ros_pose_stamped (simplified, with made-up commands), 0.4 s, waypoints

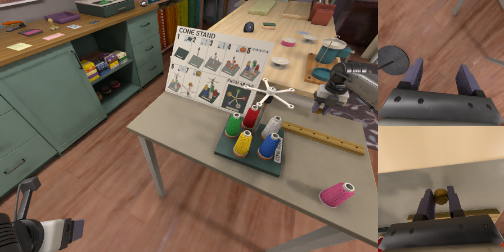R 391 -808 49, 0 -1 -100, -83 -55 1, 27. L 455 164 79, 30 -13 -95, -41 -91 -1, 66. Base. Head -32 47. Camera 228 -42 527, 58 -36 -73, -53 -85 0
right_pose: {position: {x: 0.3906, y: -0.8081, z: 0.0488}, orientation: {x: 0.881, y: -0.473, z: 0.002, w: 0.004}}
right_gripper: {position: 0.0269}
left_pose: {position: {x: 0.4553, y: 0.1644, z: 0.0789}, orientation: {x: 0.964, y: -0.206, z: 0.162, w: 0.030}}
left_gripper: {position: 0.0663}
base: {forward: 0.0000, left: 0.0000, turn_left: 0.000}
head: {pan: -0.557, tilt: 0.819}

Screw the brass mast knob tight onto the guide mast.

right_pose: {position: {x: 0.4166, y: -0.6945, z: 0.1435}, orientation: {x: 0.947, y: -0.322, z: -0.001, w: 0.002}}
right_gripper: {position: 0.0233}
left_pose: {position: {x: 0.4553, y: 0.1645, z: 0.0789}, orientation: {x: 0.964, y: -0.206, z: 0.162, w: 0.030}}
